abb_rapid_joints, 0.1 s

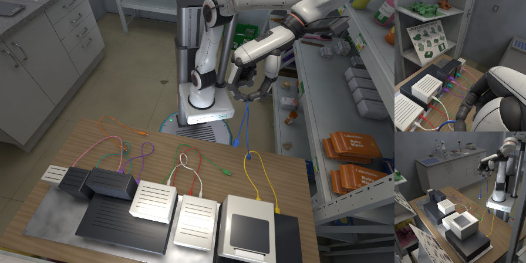R joints -18 1 67 -101 144 56, 529 -21 412, 34 -7 -94, -24 -97 -1, 0, tips 24 56 155, 27 75 158, 9 63 94, -14 59 83, -31 58 75. Torso joints 343. Base. Camera 866 -269 810, -54 18 -82, 23 97 5
MoveAbsJ [-18.4,1.3,67.4,-100.6,143.5,56.5], vmax, fine, tool0;
g_MoveTo 0.0;
Set_thumb [24.3,56.2,155.1];
Set_index [26.9,75.0,157.6];
Set_middle [9.5,63.1,93.8];
Set_ring [-14.4,59.5,82.9];
Set_little [-30.9,57.7,75.2];
Set_torso [342.5];
Set_base [0.0,0.0,0.0];

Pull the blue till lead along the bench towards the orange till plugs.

Set_thumb [25.1,60.4,153.0];
Set_index [27.6,70.9,155.5];
Set_middle [9.5,63.1,94.0];
Set_ring [-14.5,59.5,82.8];
Set_little [-30.3,57.7,75.4];
Set_base [0.2,0.0,0.0];
